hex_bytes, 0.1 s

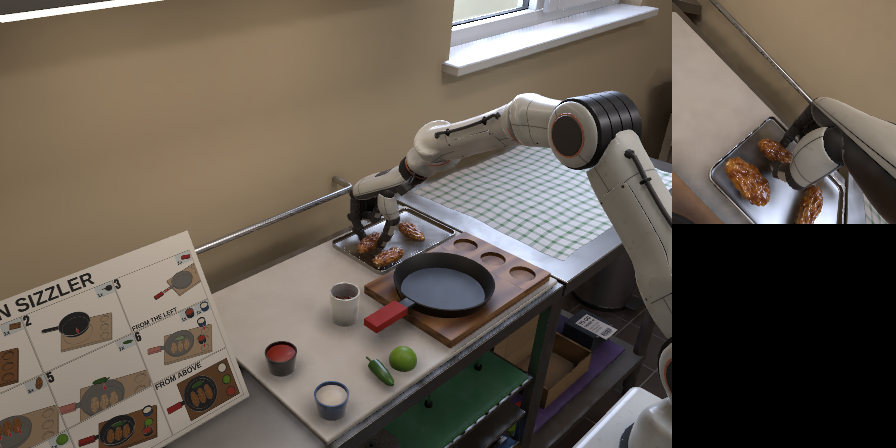R 85 759 1249, -1 100 2, -83 -2 56, 14, tips 21 40 176, 22 90 177, 9 61 99, -14 57 88, -30 57 79. Base. Camera 798, 0 50 87, 100 0 0

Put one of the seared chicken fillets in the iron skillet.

80A7F77927FA8087D5FFB8008008008008008008018037F28018077EF7FD8067EE800800800
